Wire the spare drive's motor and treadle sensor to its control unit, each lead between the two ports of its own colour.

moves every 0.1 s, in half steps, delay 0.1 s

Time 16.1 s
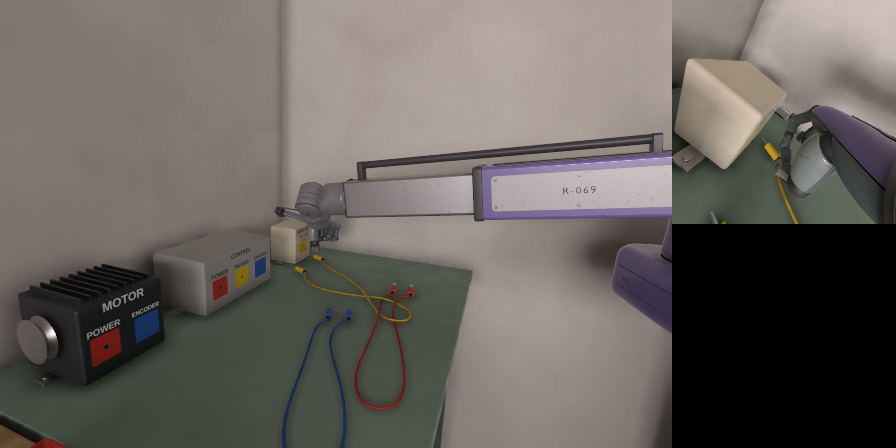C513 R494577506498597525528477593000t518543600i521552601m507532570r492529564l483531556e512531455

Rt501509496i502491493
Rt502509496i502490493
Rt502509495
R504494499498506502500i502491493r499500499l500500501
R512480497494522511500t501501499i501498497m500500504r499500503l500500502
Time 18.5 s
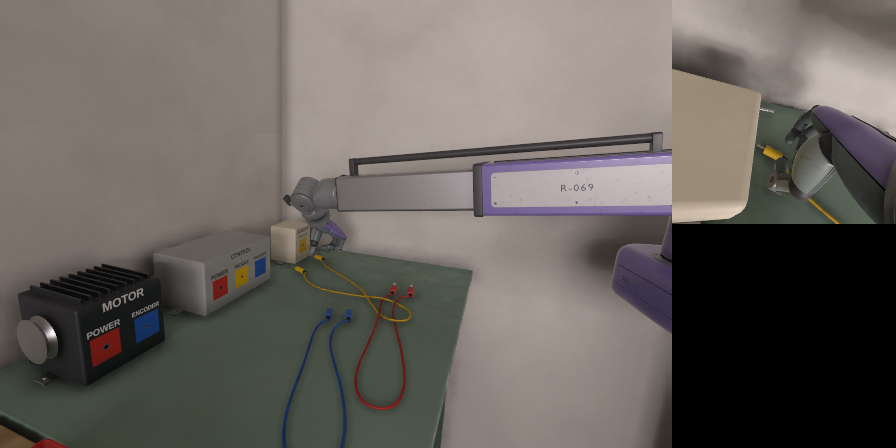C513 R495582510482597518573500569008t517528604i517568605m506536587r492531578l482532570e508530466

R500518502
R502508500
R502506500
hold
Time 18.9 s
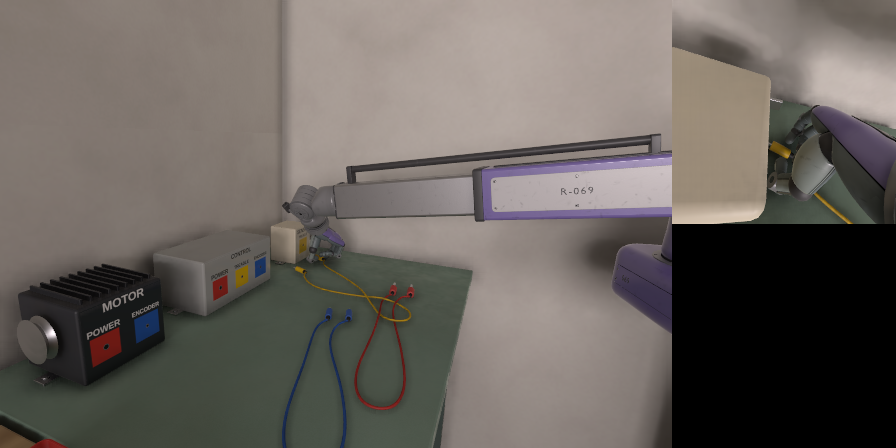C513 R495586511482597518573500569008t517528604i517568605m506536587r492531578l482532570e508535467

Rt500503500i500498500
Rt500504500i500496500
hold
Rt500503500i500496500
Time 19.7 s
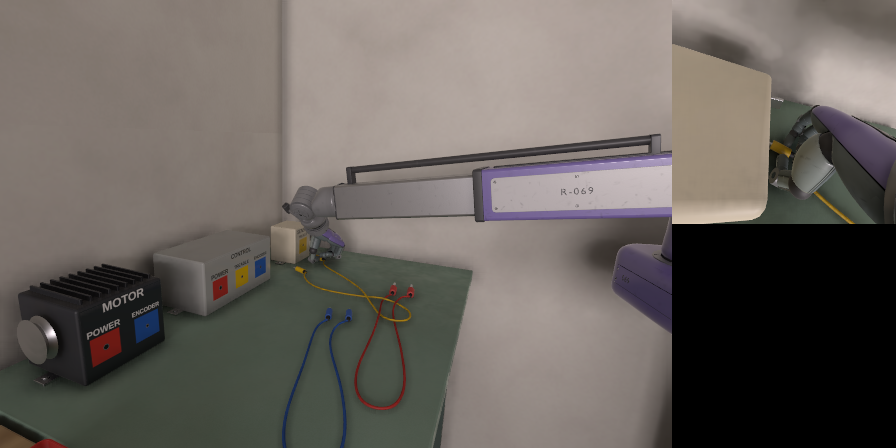C513 R495587511482597518573500569000t517533604i519561604m506536587r492531578l482532570e508535467

Rt500503500
Rt500500499i500499500
Rt501504497i501496497m500500498r500500498l501500499
Rt501509494i502491494m500498496r500499496l501499496
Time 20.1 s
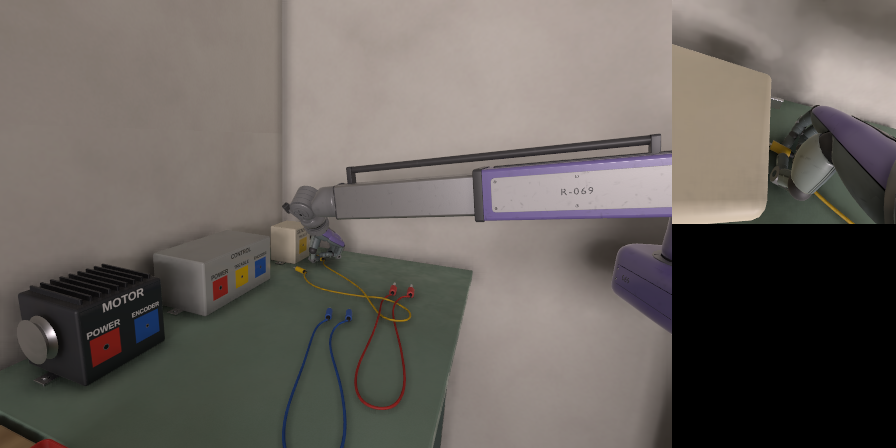C513 R495587511482597518573500569000t517534604i519559604m506536587r492531578l482532570e508535467

Rt501512493i502489492l502499496
Ri502490494m500498496r500499496l502499496
Rt501512494i502489494m501498496r500499496l502500496
Rm501498496r500499496l501499496
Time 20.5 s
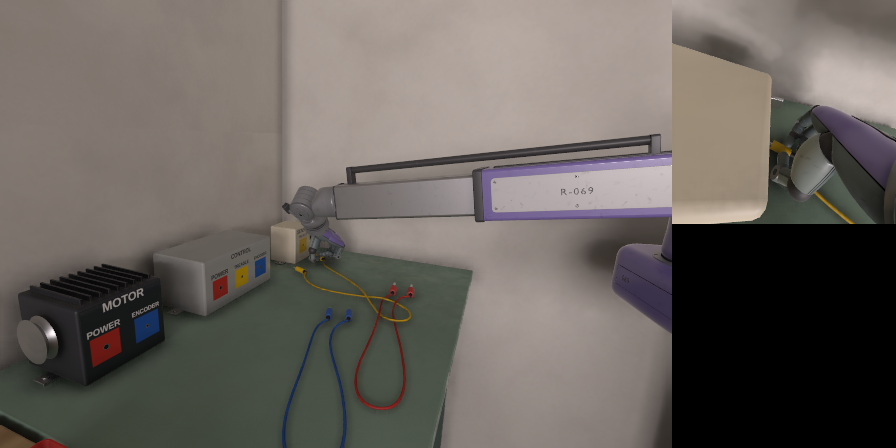C513 R495587511482597518573500569000t518536603i519557602m506534582r492530574l483531566e508535467

Rt501512493m500499496r500499496l501499496
Rm500499496r500499496l501499496
Rm500499496r500499496
R503488497503494497500m500499496r500499496l500500498
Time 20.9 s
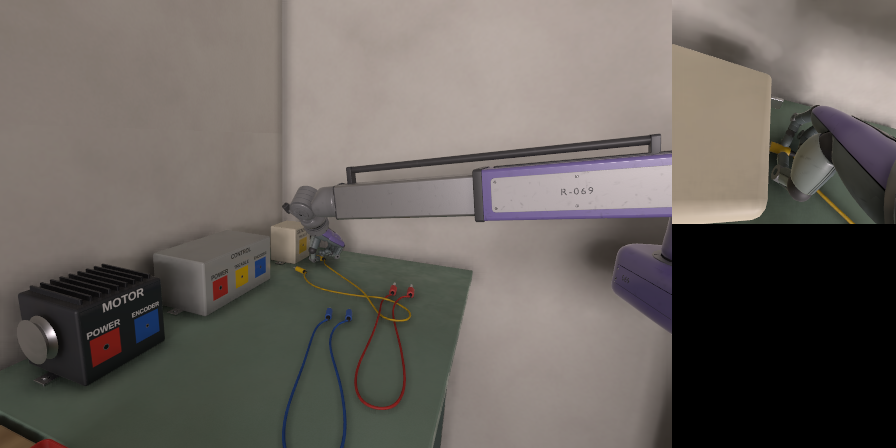C513 R495587511482597518573500569000t517536605i523557603m507532577r492529569l484530560e508535467

R508472490509482494500t502513491m500499496r500499496l500501498
R512462481516468488500
R515462474523456485500m500500497r499500497l500501499
R510466471523454483500t503511492i499491495l500501499
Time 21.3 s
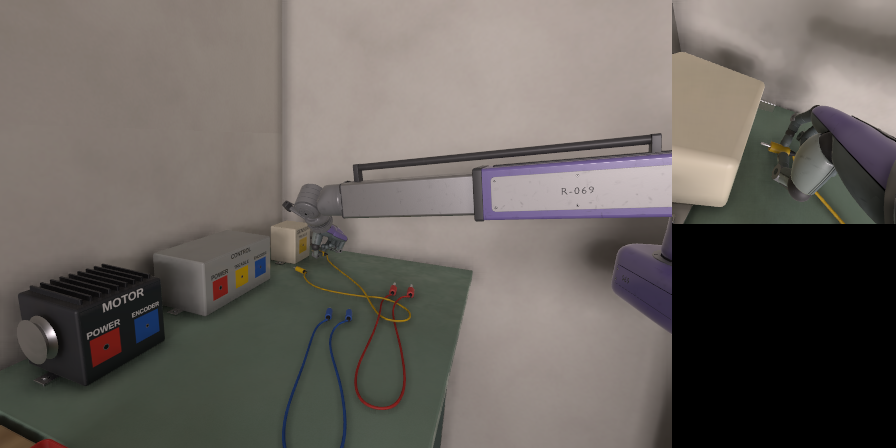C513 R496581508485596523561491579000t517537605i523557603m507531573r492528566l483531558e511533462

R507472474520462488500t503513491i499489494m500501498
R503480483513476493500m500501498r500501498l501500500
R500490492505490497500t503511492i497491495r500501498
Rt502507494i500495497l501500500
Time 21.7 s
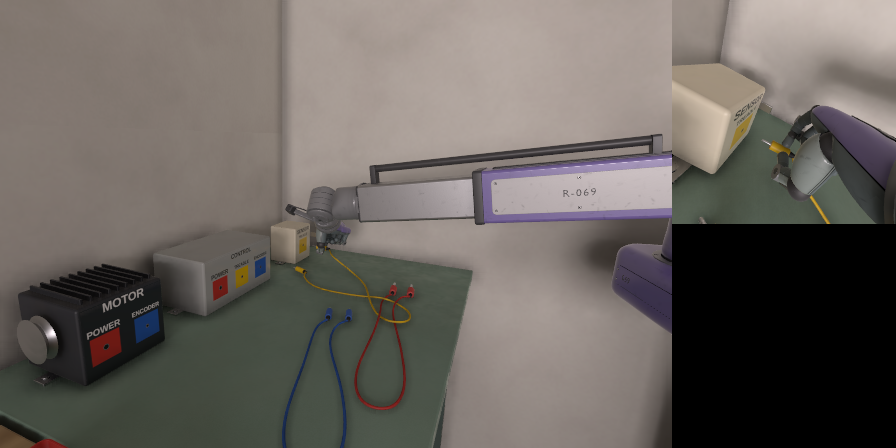C513 R497577504486594531539476589000t518537605i519557604m507532570r492528564l483531557e519533452

Rt501507495
hold
Ri501493496
hold
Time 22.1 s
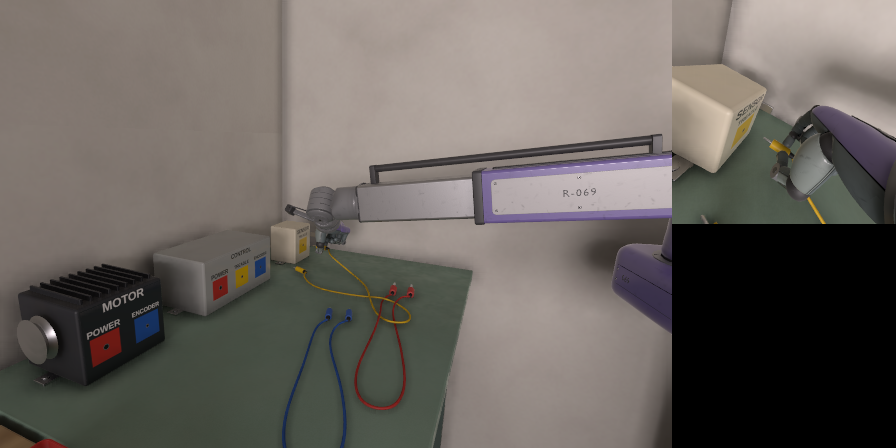C513 R497577504486594531539476589000t519537604i519558604m507532570r492529564l483531556e519533451

hold
R495498503497494495500t501508495i502492496
R485500505496488491500
R481500508
R481498508t500508495i501492495
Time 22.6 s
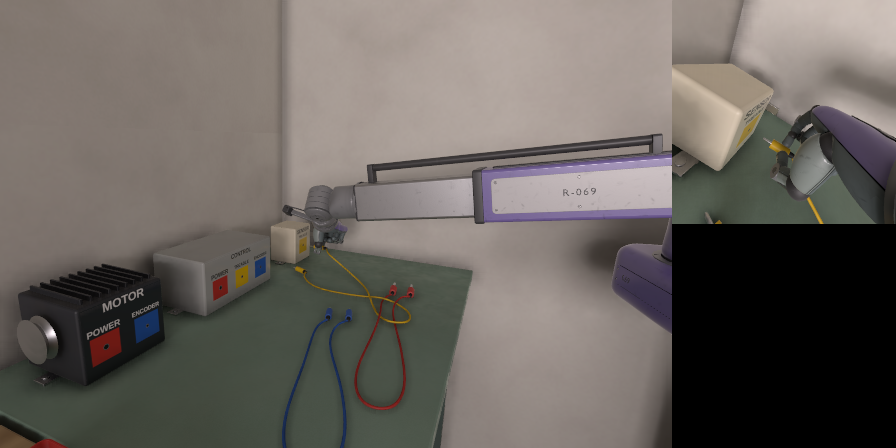C513 R495577505489595529534476591000t519537604i520558604m507532570r492529564l483531556e518532452

R483498508
R487498507
R491498504
R493498504
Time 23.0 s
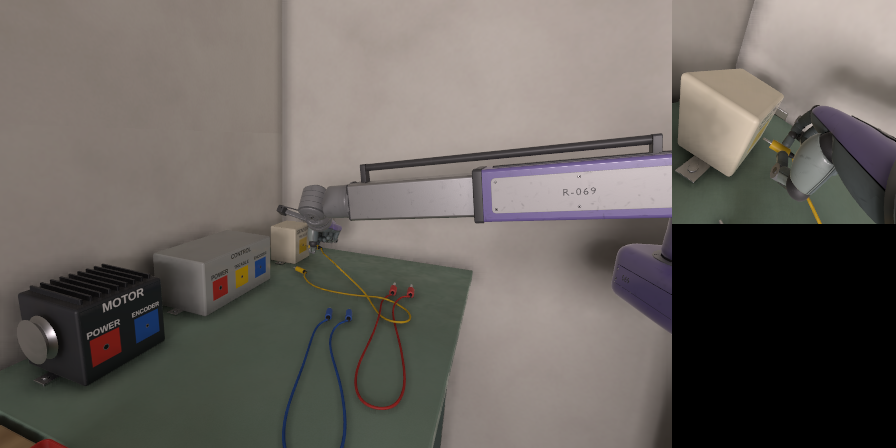C513 R492577506489595529533476591000t519537604i519558604m507532570r492529564l483531556e514532454

R495498503
R495498503
R495498503
R495498503
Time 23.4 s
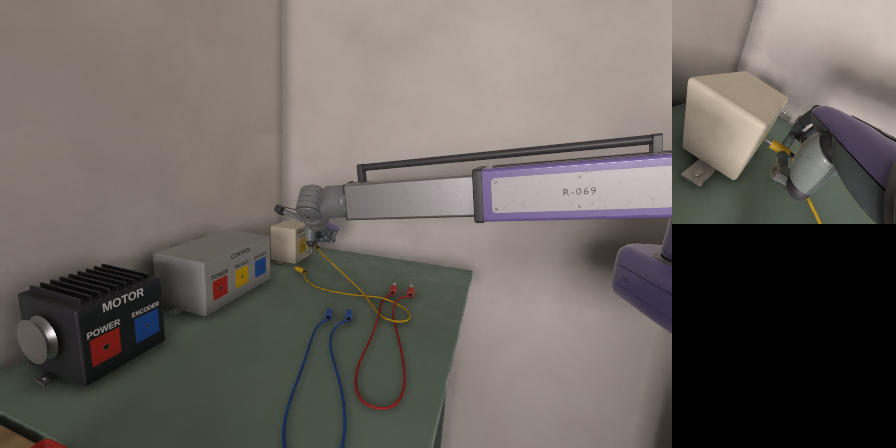C513 R490577507489595529533476591000t519537604i519558604m507532570r492529564l483531556e512533455

R497496503
Ri501491495
Rt501510494i501490494
Rt501511493i502489493
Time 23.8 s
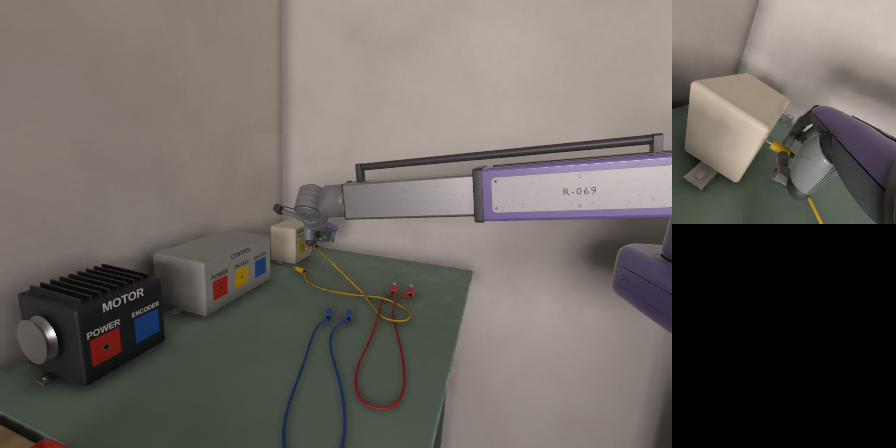C513 R490577507489595529533476591000t518537604i519558604m507532570r492529564l483531556e512532455

Rt502512492i503488493
Rt502515490i503486490m500500501l501500502
R494500501500502498500t503523483i504479483
R490500502500504498500t504526478i506477479
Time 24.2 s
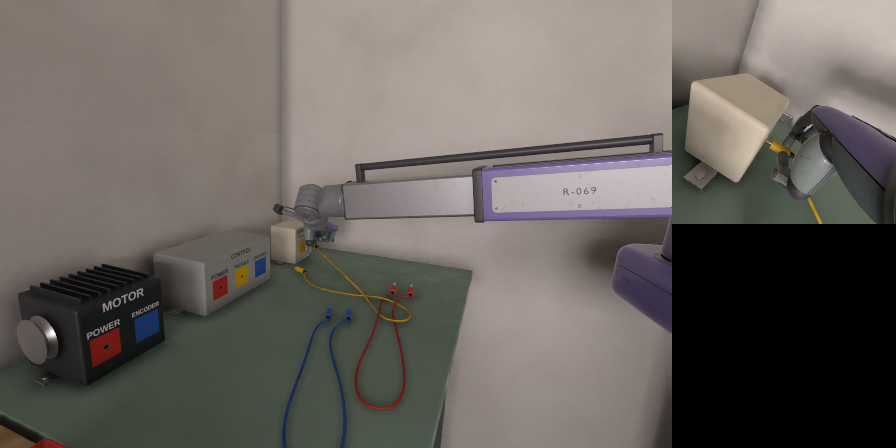C513 R489577508489595529533476591000t518537604i519557603m507532570r492529564l483531556e512532455

R486500503500506500500t504527477i506476479l500500501
R486500503500508500500t505528477i506477480
R486500503500506500500m500500499
R486500503500504500500t505527476
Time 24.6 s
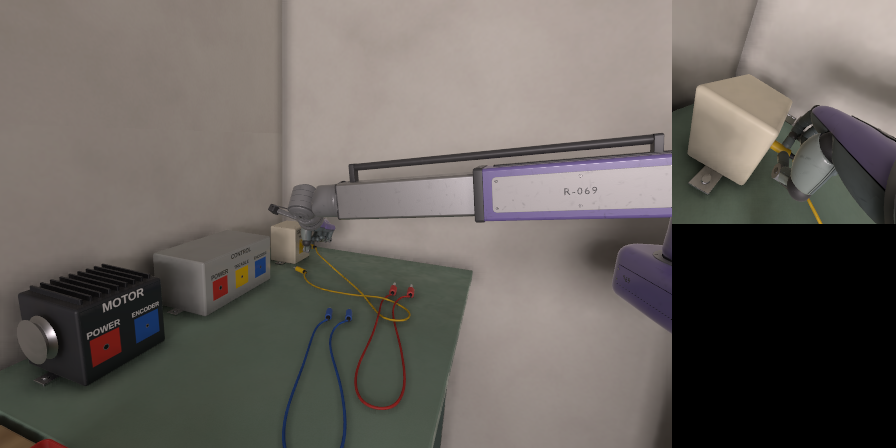C513 R488577508491595529538476589000t518537604i519557603m507532570r492529564l483531557e508533456

R485500505500504500500
R485500505
R487500505500498500500
R487500505500492500500t505527477i507476477l501500500
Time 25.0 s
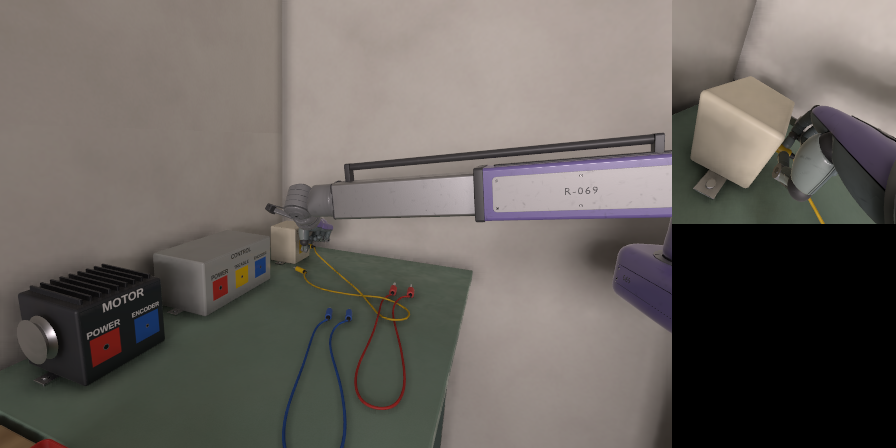C513 R487577508491595529540476589000t517538604i519557603m507532570r492529564l483531557e505533456

hold
hold
R493500504500496500500
R498500502
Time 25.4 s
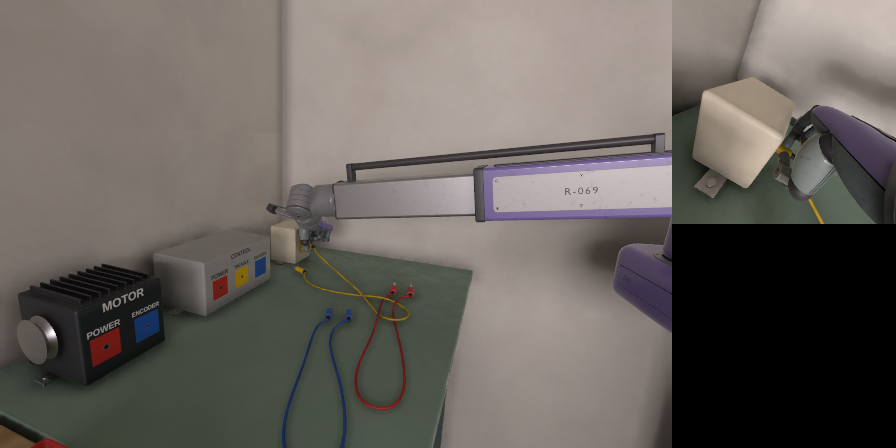C513 R487577508490595529537476590000t516538604i519557603m507532570r492529564l483531556e506533457

R502500500498496500500
R506500499498496498500
hold
hold
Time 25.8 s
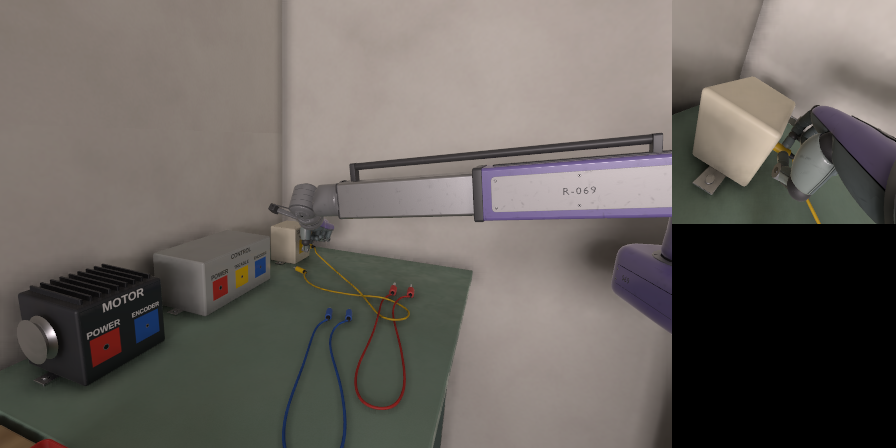C513 R487577508489595528534477591000t518538605i519557603m507532570r492529564l483531556e509532456

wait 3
R500498500
R496498501t503522483i505481484
Rt501508495i502493496r500500499
Rt500499500i500501500r500500501
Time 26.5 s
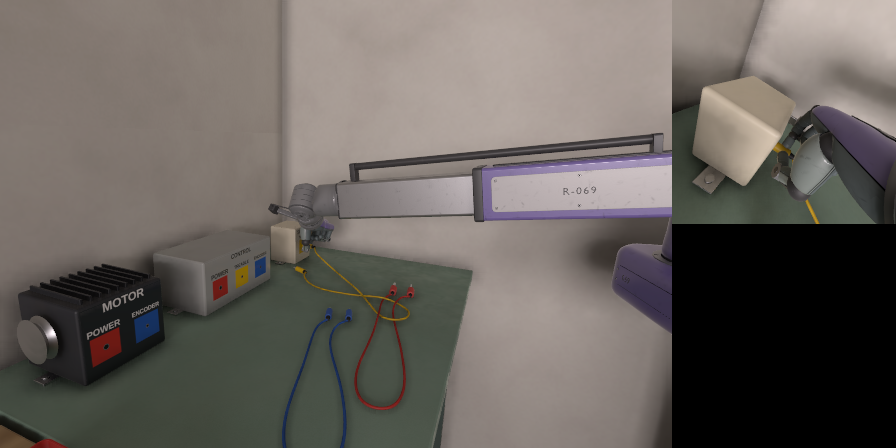C513 R487577508490595528534477591000t518538605i519557603m507532570r492529564l483531556e508532457

Rr499500500
Rt500499500i499501500r499500500
R498500502t500499500r500500499
Rt500497500i499502501
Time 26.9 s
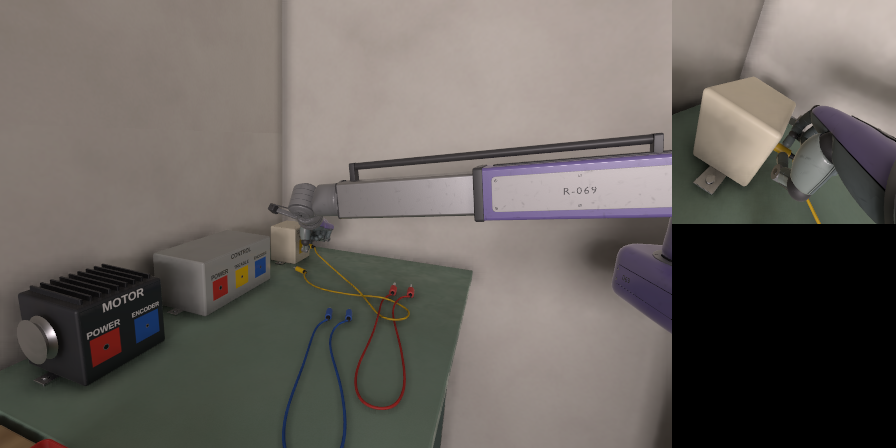C513 R487577508490595528534477591000t518536605i519559604m507532570r492529565l483531556e508532456

Rt500493501i499506501m500500504r500500503l500499504
Rt500493500i499506501m500501507r500501507l499500505
Rt500497499i499505501m500503512r500501506l500501510
R502496500i500501500l500500507
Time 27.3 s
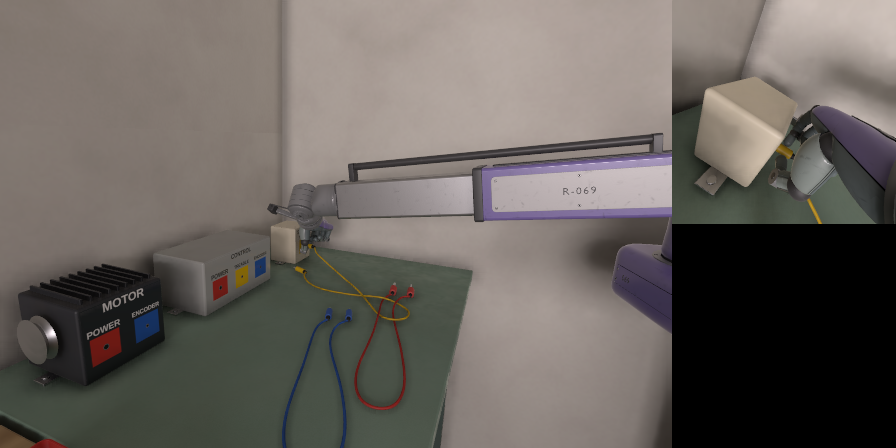C513 R486577509490595528534477591002t518530605i518564605m507532573r492529568l482530559e508532457

R504488499t500498499i500503500m500501505r499502507l500502507
R507480496m499501503
R507468496m499501503r499501503l500502504
R509460494r500500502
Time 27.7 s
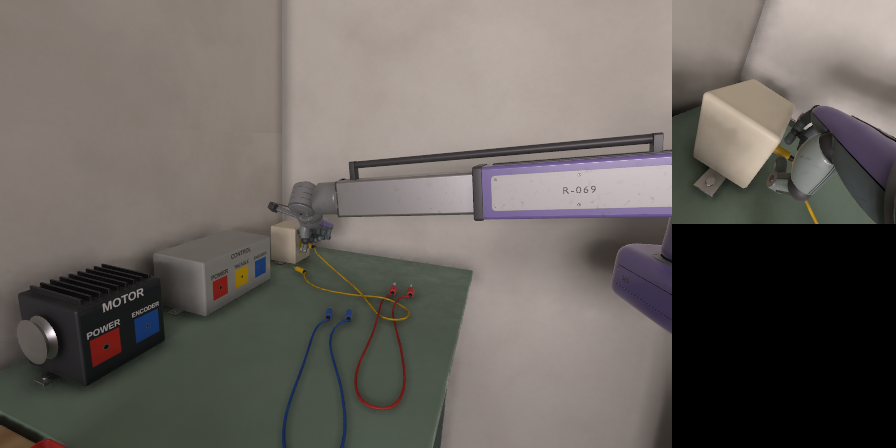C513 R487575508490595528534477591007t518528604i518567605m507535582r492531576l482532567e508531456

R522444479499508504500m500501503r500500501
R537434455495518507500t500501500i500499500m500501503l500500502
R539450422488532513500t500504499i500497499m500500502l500500501
R527478396483542516500t500501500i500499500m500501502l500500501
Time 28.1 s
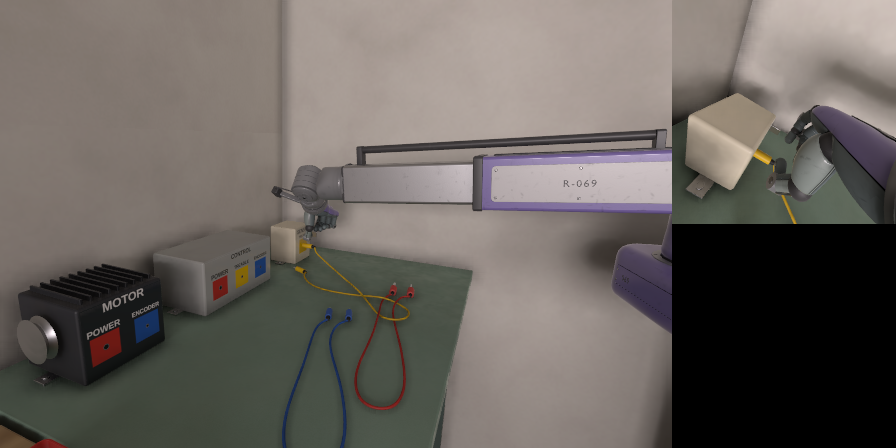C513 R491565504489595528540479589009t518527604i518568605m506536585r491531578l482533569e511521453

R508510384481548518500
R493532389481546518500
R490544422486532511500
R493544457493516506500
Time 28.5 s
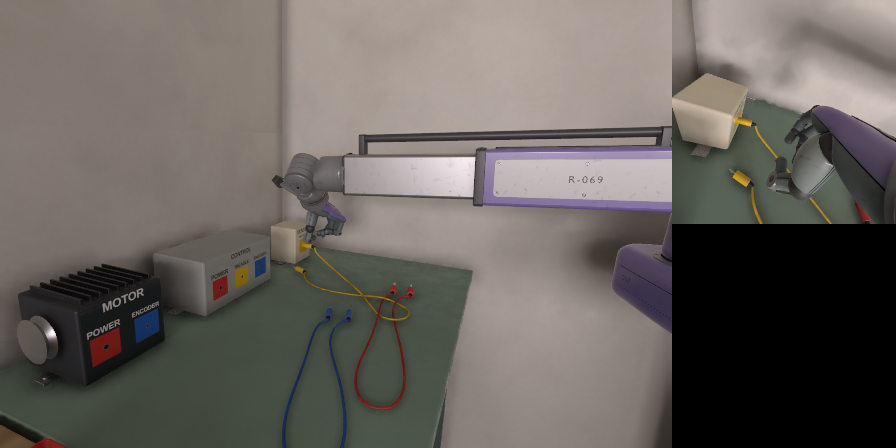C513 R493565481483596521567496574008t518529604i518567605m506537587r491531578l482533570e509517439

R496530482
hold
hold
hold
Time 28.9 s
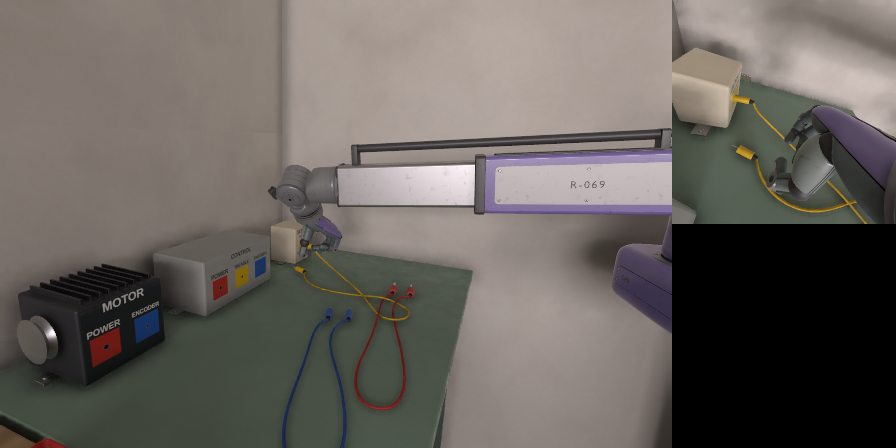C513 R492571476482597519572499569008t518528604i518567605m506537587r491531578l482533570e507522436

hold
R490512512
R477526525
R468538533498500500500
R466546534
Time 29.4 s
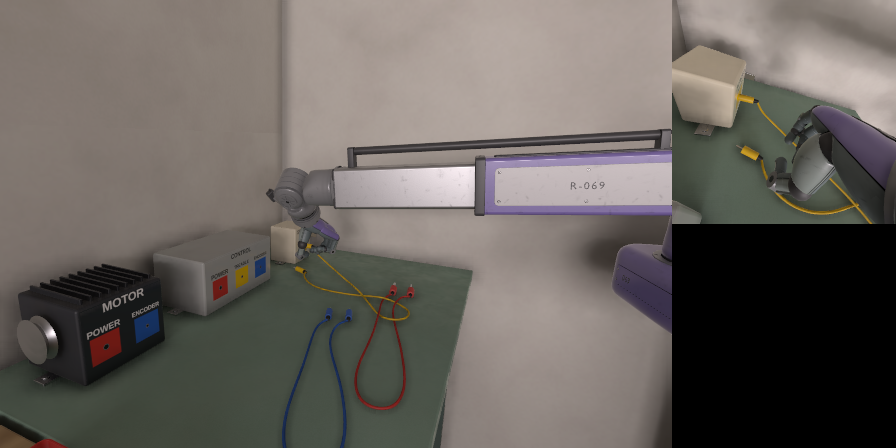C513 R489574478483597519572499569008t518528604i518567605m506537587r491531578l482533570e504524438

R475546526
R485542517
R495530507
R500518502
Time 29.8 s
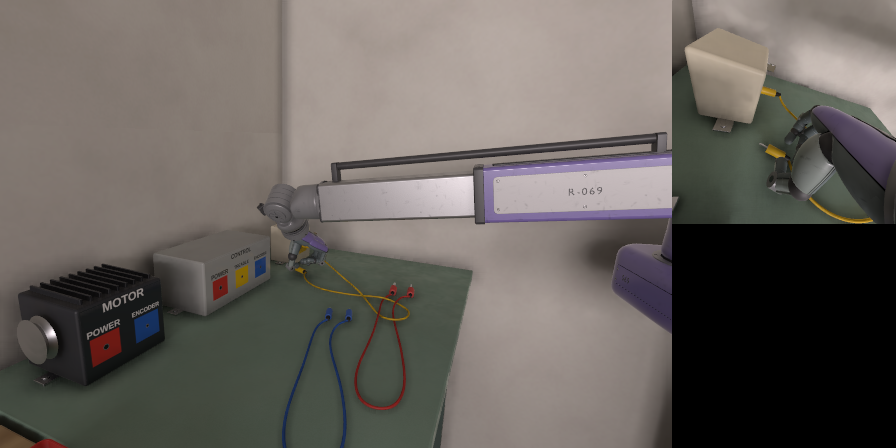C513 R484584484483597518572500569008t518528604i518567605m506537587r491531578l482533570e498532444

R502508500
R502506500
hold
Rt500503500i500497500
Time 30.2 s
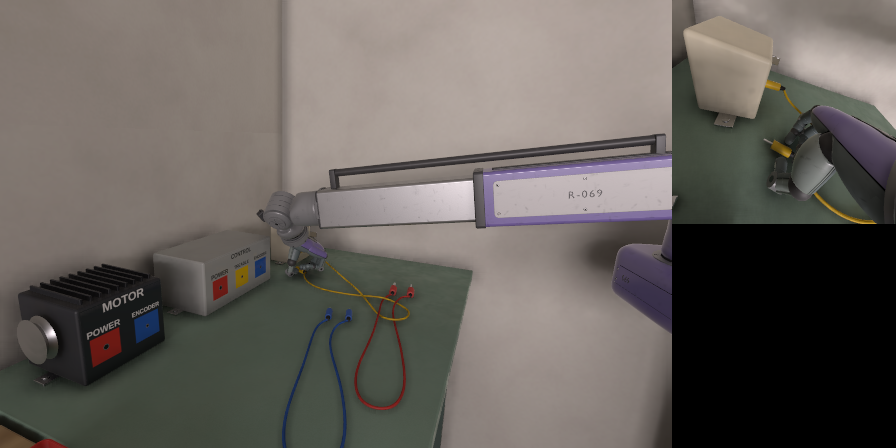C513 R483587484482597518572500569008t518528604i518567605m506537587r491531578l482533570e498535444

Rt500504500i500496500
Ri500496500
Rt500503500i501496500
Ri501495499
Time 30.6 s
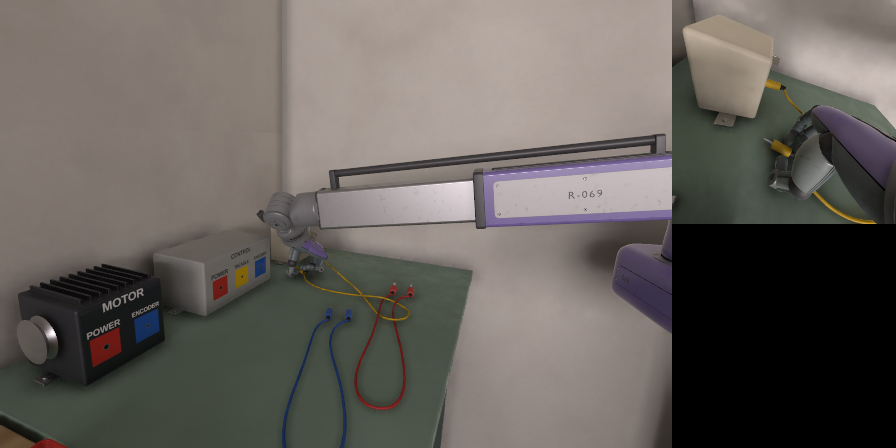C513 R483587484482597518572500569003t518532604i518564605m506537587r491531578l482533570e498535444

Rt500502500
Rt500502500i500495499
Rt499503500i500495499
Rt500501499i500498499m500499499
